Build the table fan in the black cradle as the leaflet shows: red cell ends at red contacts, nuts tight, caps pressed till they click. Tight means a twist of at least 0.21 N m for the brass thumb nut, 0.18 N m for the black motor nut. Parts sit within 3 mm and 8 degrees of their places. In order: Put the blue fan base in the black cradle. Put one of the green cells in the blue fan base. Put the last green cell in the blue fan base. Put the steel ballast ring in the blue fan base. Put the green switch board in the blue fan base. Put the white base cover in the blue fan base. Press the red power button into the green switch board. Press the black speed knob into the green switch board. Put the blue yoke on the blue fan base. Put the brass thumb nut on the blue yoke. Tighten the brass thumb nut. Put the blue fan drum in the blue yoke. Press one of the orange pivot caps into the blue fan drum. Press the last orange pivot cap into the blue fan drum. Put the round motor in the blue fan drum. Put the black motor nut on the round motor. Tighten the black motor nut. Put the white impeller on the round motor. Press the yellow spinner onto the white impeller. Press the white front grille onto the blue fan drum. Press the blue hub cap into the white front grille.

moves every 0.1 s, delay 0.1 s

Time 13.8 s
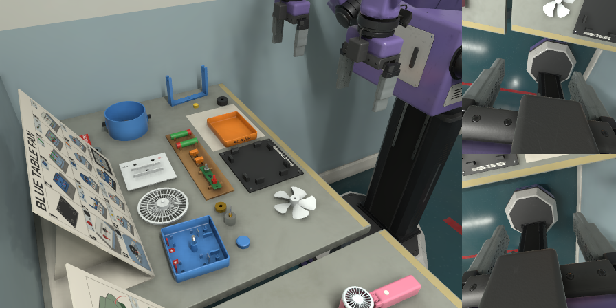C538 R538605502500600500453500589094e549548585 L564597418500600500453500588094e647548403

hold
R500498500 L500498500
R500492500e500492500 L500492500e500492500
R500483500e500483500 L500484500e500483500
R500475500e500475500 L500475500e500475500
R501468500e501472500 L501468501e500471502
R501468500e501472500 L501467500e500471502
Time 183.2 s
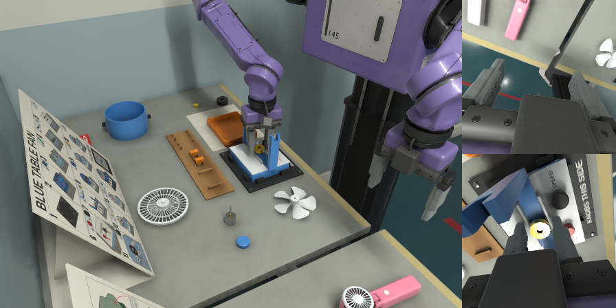C538 R518657454500600500597500526038e478563516 L575621370500600500436500577094e620506408

hold
R500500501500500500462
hold
hold
hold
R500500500500501500500
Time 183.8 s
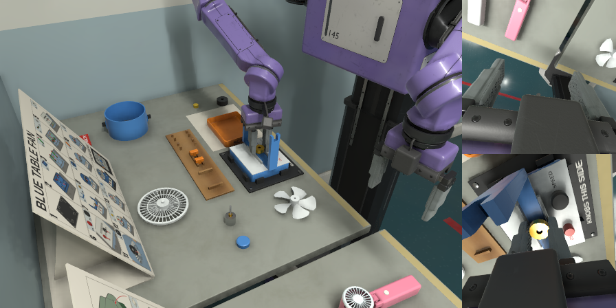C538 R518657454500600500597500526027e478563516 L575621370500600500436500577094e620506408

R500500500500514500500
R500500500500531499500
R500500500500549499500e502492496
R500500500500560499500
R500500500500567500500e502490496
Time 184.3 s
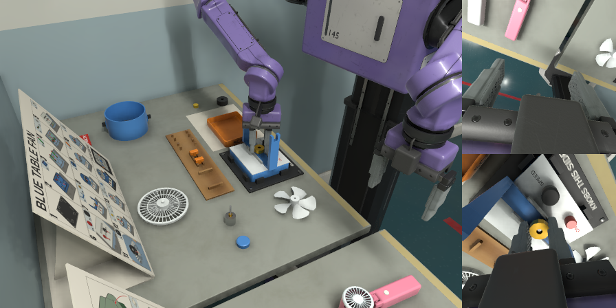C538 R519657454500600500598500479027e479560515 L575621370500600500436500577094e620506407

R500500500500570500500
R500500500500571500500
R500500500500571500500e505486493
R500500501500571500500
R500500501500572500500e505487494
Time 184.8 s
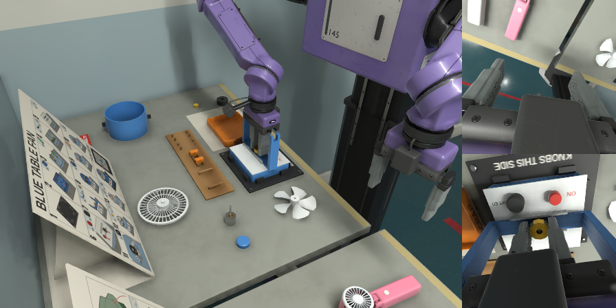C538 R519657454500600500532500405027e481555512 L575621370500600500436500577094e620506407

R500500501500572500500
R500500501500571500500e507485492
R500500501500571500500
R500500501500571500500e510484490
R500500501500571500500
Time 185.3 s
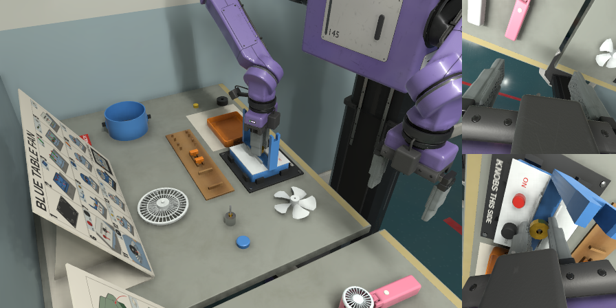C538 R519657454500600500433500425027e484548508 L575621370500600500436500577094e620506407

R500500501501571500500e512483489
R500500501501571500500
R500500501501571500500e515482487
R500500501501572500500
R500500501501572500500e518482486
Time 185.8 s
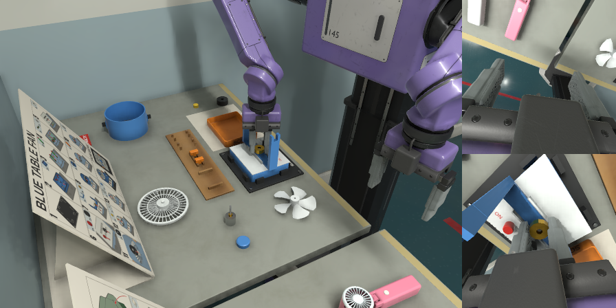C538 R518657454500600500402500521027e490540503 L575621370500600500436500577094e620506407

R500500501501571500500
R500500501501571500500e523481484
R500500501501571500500e526481483
R500500501501571501500
R500500501501564501500e528484483
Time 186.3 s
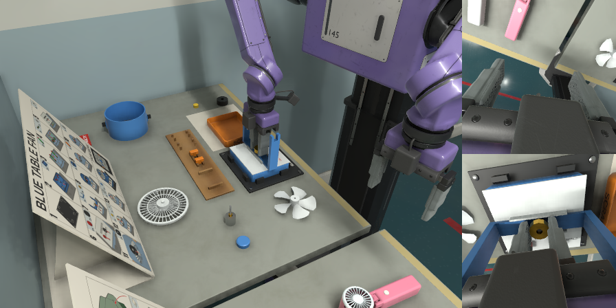C538 R518657454501600500469500595027e501532496 L575621370500600500436500577094e620506407

R500500501501556501500
R500500501501538501500
hold
R500500501500507500500
hold
